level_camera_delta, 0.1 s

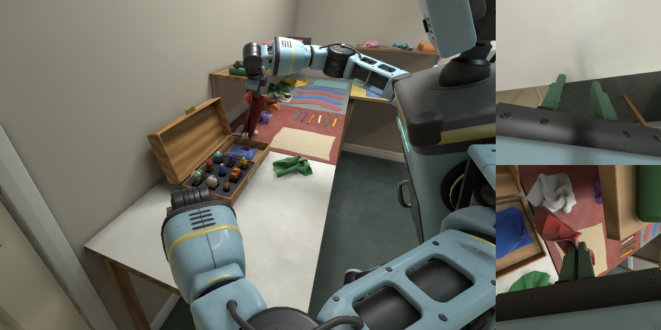R 51 322 1064, 15 82 55, 32 -57 76, 3. L -97 527 340, 0 100 -1, 73 0 -69, 40. Base. Camera 1374, 1 55 84, 100 -3 0

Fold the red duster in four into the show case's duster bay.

R500500500500500500502 B500500500
